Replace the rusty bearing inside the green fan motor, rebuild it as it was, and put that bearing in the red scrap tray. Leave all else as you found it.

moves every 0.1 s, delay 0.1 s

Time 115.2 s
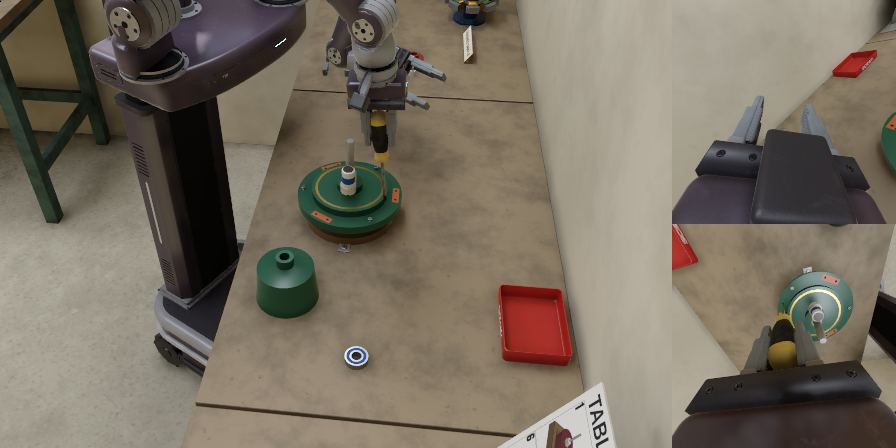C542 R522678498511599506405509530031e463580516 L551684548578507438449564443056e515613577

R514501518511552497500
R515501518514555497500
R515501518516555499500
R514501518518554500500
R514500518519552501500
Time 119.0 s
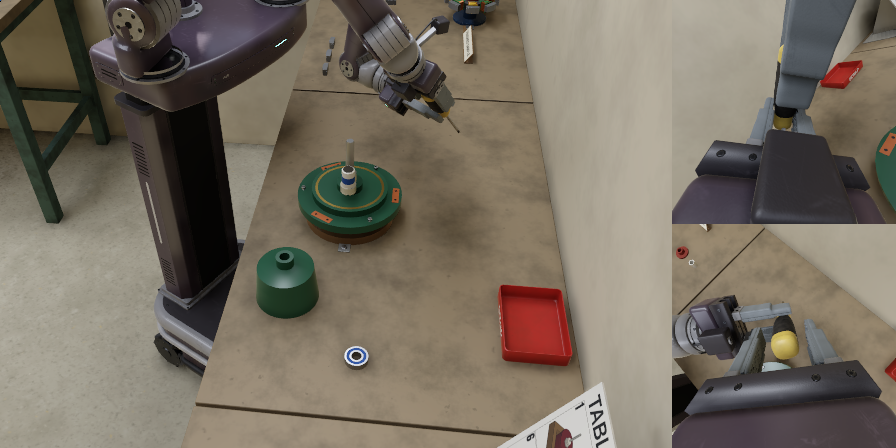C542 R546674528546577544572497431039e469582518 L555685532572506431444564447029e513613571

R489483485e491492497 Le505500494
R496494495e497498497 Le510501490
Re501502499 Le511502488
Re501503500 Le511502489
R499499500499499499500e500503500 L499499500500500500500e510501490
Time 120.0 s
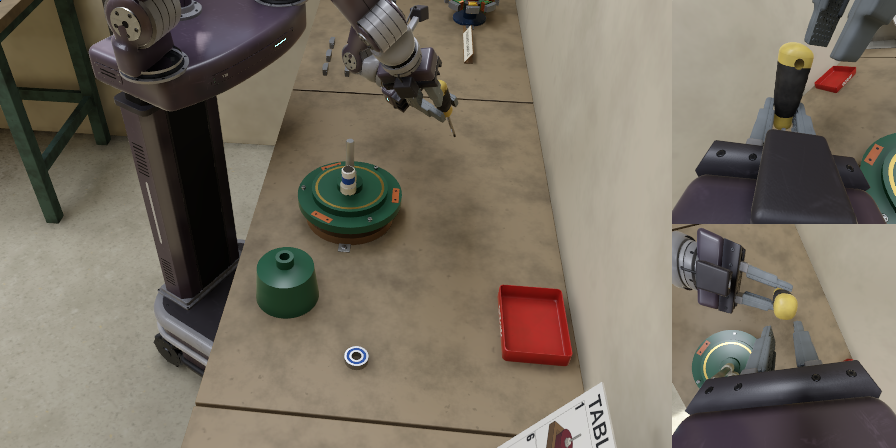C542 R545671516542583536591463480029e468584515 L557682529571518432433545441029e516602567

R502513479473459489500 L507488488492494526500
R498513481475458490500 L507489489492493526500
R495514482476457491500 L505492490493492526500
R493516482476456493500 L504496491494491525500
R491516483477455494500 L503499493494490525500
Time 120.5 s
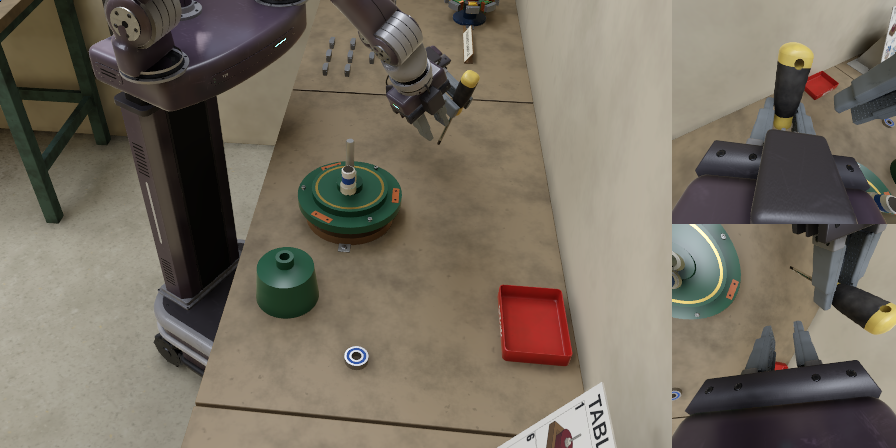C542 R545679505535590524561458567029e472590512 L562678522565541436430499429029e511586572

R489517485479455495500 L502503495494489524500
R487517485480454496500 L500507496494487524500
R486516486481454498500 L498511498495486524500
R484517487482453499500e507503495 L497514500496485523500e500499501
R483516490484452500500 L496517501496485522500
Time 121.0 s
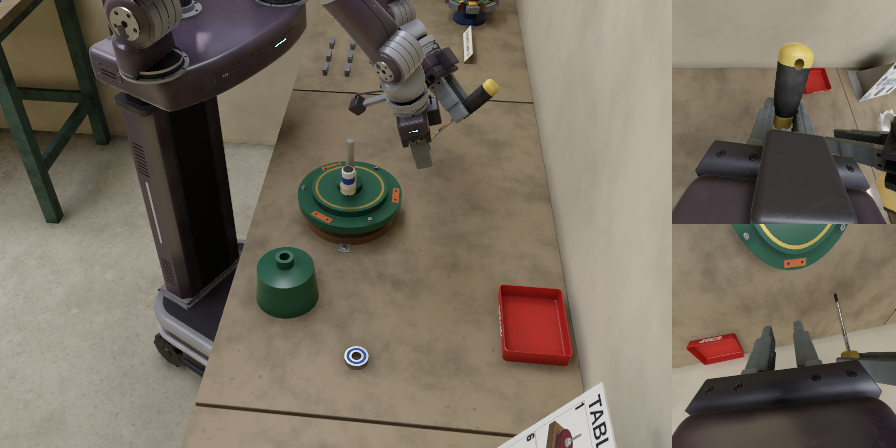C542 R539689496524596515481490598029e474593510 L562682520555562445458464417029e509583573

R482515492485451501500 L495520502496484522500
R480514495487451501500 L494522504497482521500
R478512497488451502500 L494522504498481521500
R477511499490451503500 L493522504499481520500
R477510501491451504500 L494522505499481519500
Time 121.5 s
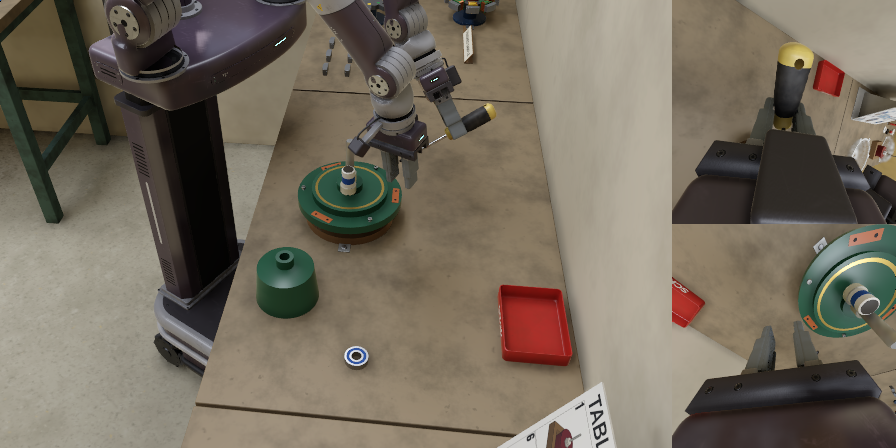C542 R529697492513599507410509543029e474595510 L560694521543580457505451413029e512588569

R477511502492451505500 L494522504500480518500
R479512503494452506500 L494521504501479517500
R485511502496466505500 L495516503501483513500
R492510501498484502500 L497510502501489508500
R495509501500494501500 L497507502501492506500
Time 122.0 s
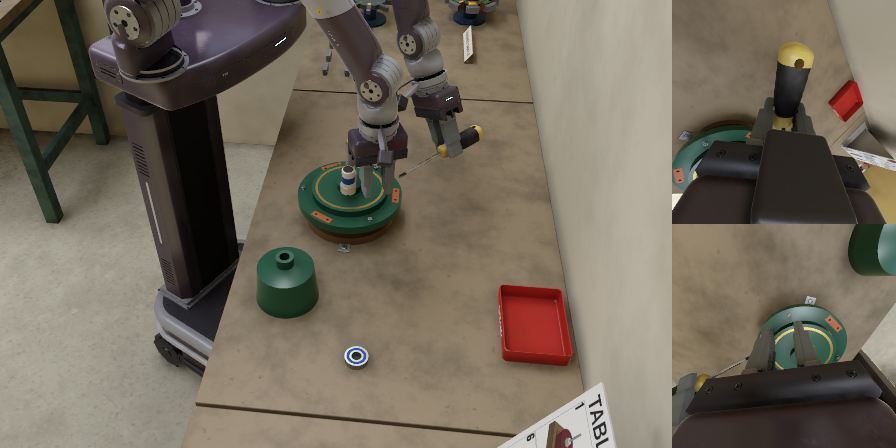C542 R519704493501600500406501467029e474596511 L558705523530591470548459422029e515593566

R495509501500497501500 L496507502500492506500
R496509501500497500500 L496507502501492505500
R496510501500497500500 L497507502502491505500
R497516501500498500500 L496512503503485508500
R499522501 L495519503504479512500
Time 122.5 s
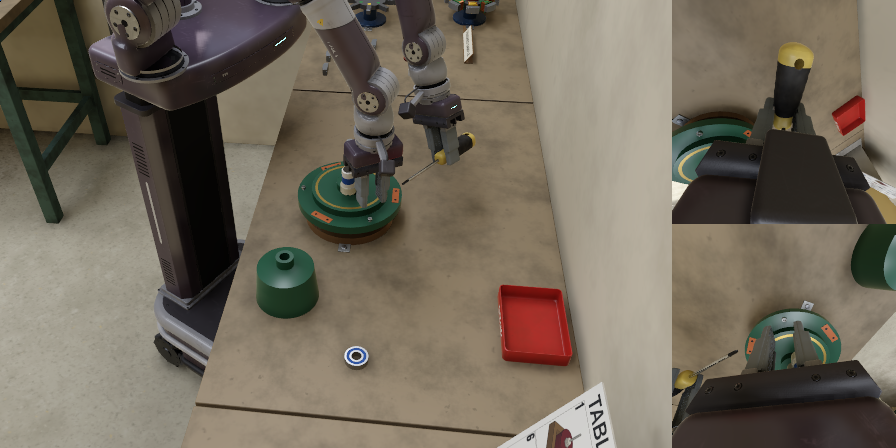C542 R517710493500600500408500461029e476600510 L556710524523594476565467431029e518597563

R500515501 L494522504505477513500
R499505501 L493522504506476513500
L493520504506475511500
L493520504506476510500
L494522504506481508500
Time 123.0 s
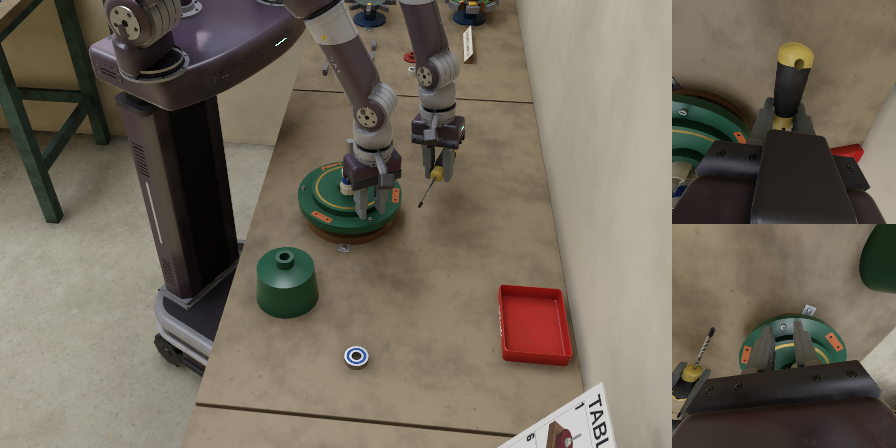C542 R517716493500600501408500460029e477603510 L553722526507600493594491466029e521609558

R500499500 L496524503505486506500
L498525502503492503500
L499524501
L499516501
L499507501
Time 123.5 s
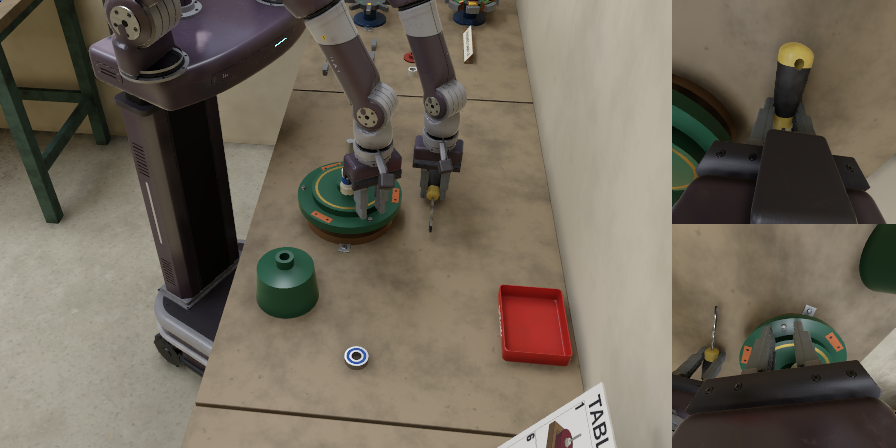C542 R517716493500600501408500460029e477603510 L552736527500600501599501483029e523622556

hold
hold
hold
R499506501500500500492 L499499500500499500535
R499512502 L499497500
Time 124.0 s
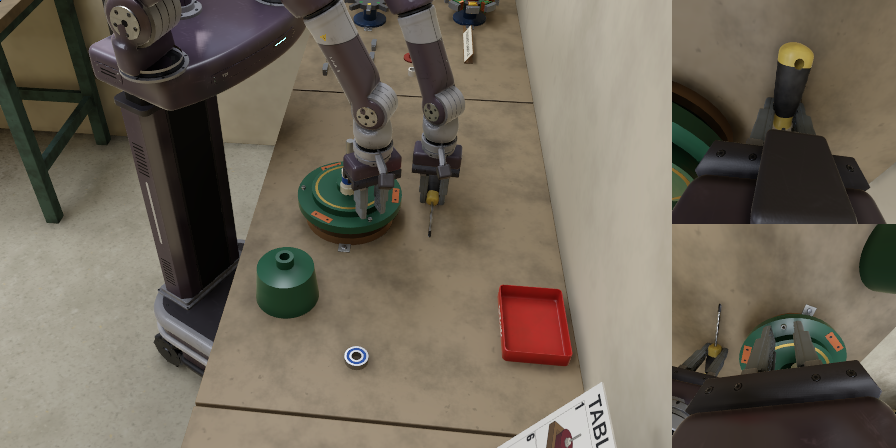C542 R517717493500600501408500460029e478604510 L552737526500600500599500484029e523623556

R499513502 L499487501
R499510501 L499476501
R499505501 L499467501
R499500501499500500480 L499463500
L499467500
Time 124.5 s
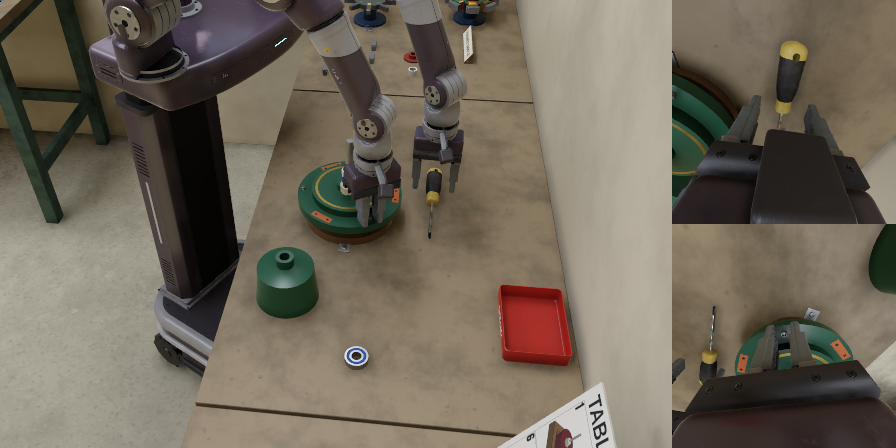C542 R517721493500600500408500460008e479608509 L552724526500600500599500484064e522611558

L499474501
L499486501
hold
hold
hold
R499493500 L511492515500496500500
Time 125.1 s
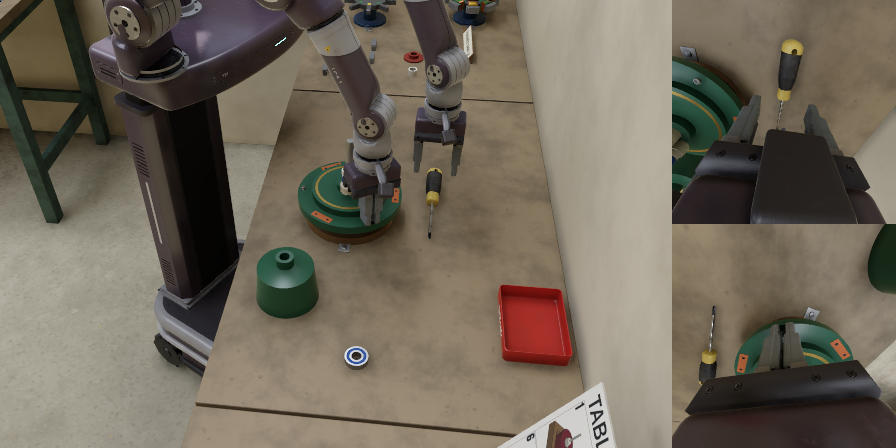C542 R517721494500600500408500460008e479608510 L552717526500600500599500484064e520606559

R500487499 L523485530500491500500
R505484495 L528481539500489500500
R511486490 L530480542500488500500
R518497482 L531481542500487500500
R519512478 L530482540501488500500
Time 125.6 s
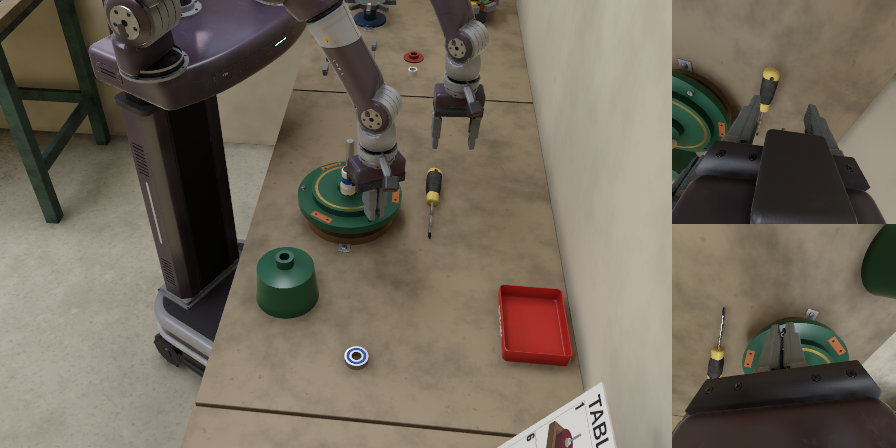C542 R521715490500600500408500460008e479607508 L565709544500600499600500502064e528599573

R513525485500500499500 L528483537501489500500
R504533495 L524484532501490499500
R499532500 L514489521501494499500
R498526501
R499517501
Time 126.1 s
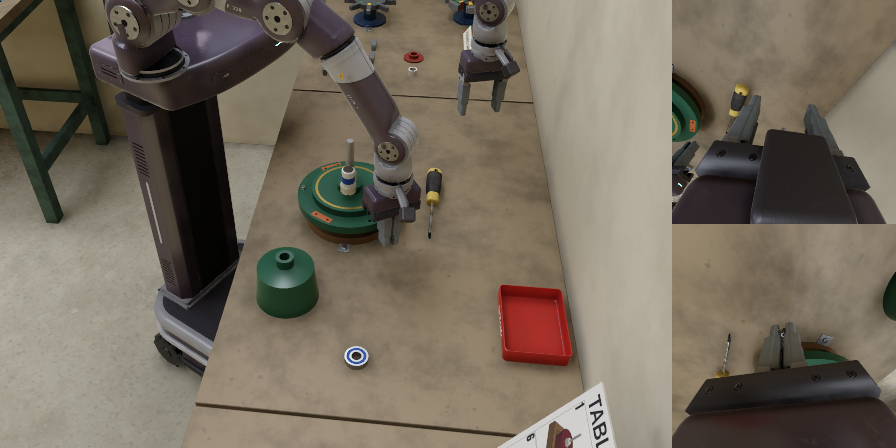C542 R526730485500600500408500460008e483622504 L577702560500600500598500518064e532595582

R499509500 L499500499500500500500
R499505500
R499504500
hold
hold
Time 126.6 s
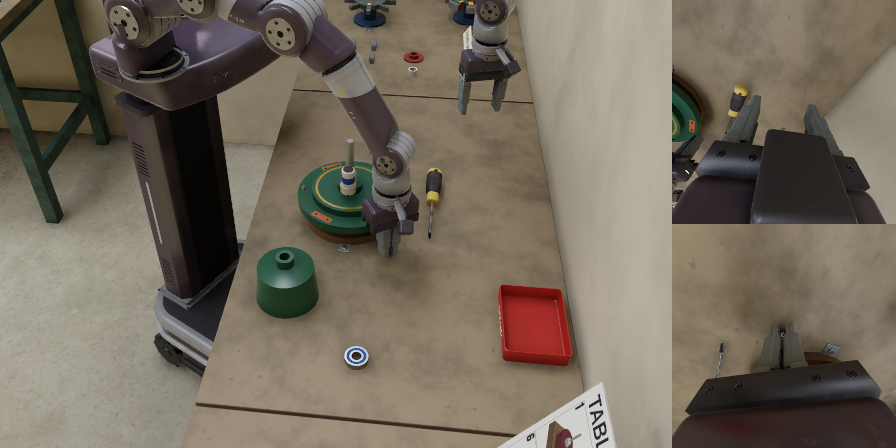C542 R526734485500600500408500460008e483625504 L577702560500600500598500518064e532596582

L499499500
hold
R499500501500500500514
hold
hold
hold
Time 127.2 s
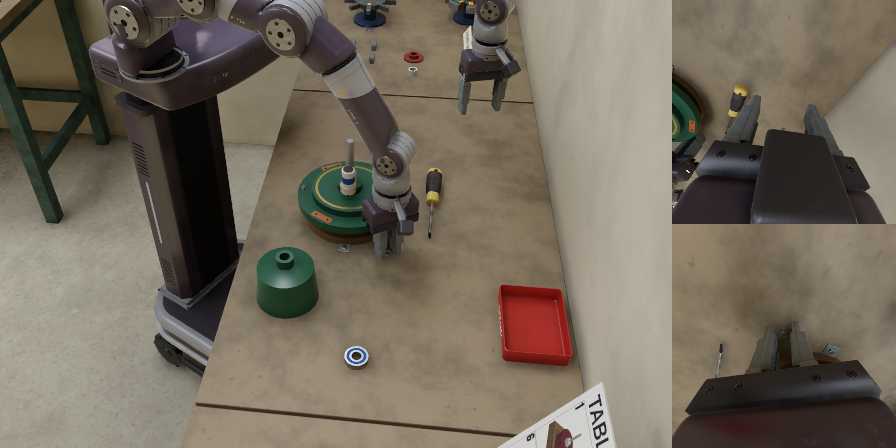C542 R526735485500600500408500460022e483625504 L577702560500600500598500518064e532596582

hold
hold
R499497500500500500506
R499489500
R499478500
R498466500
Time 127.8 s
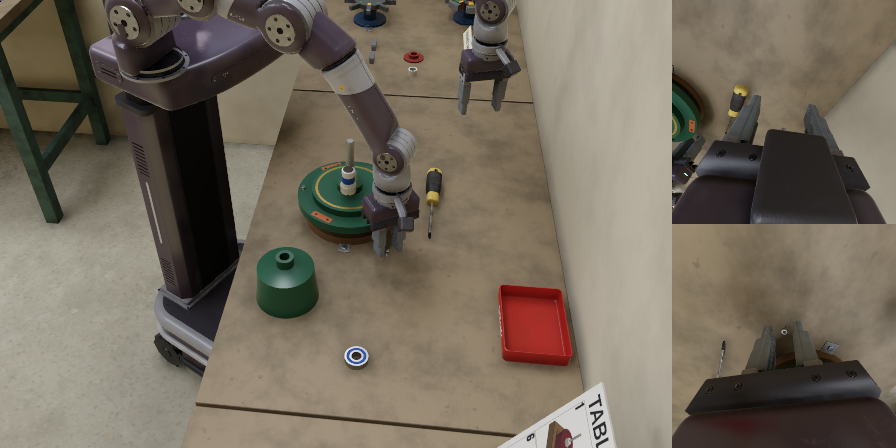C542 R526730485500600500408500460028e483621505 L577702560500600500598500518064e532596582

R497457500500501500500
R493454502500505500500
R485458504500512500500
R470474507501527501500
R458490509501540501500
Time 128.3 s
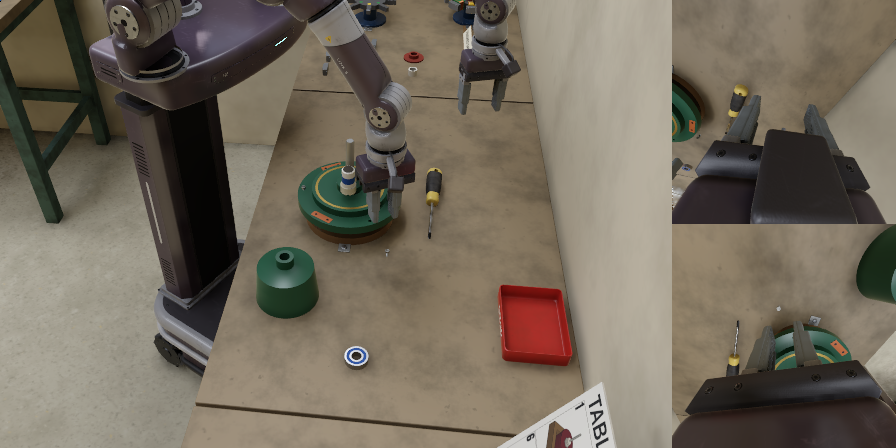C542 R519710487501600500402501480028e476601507 L577702560500600500598500518064e532596582

R454497511500545501500
R457499512500544501500
R463500511501540501500
R469500511501536501500
R470499515500538501500
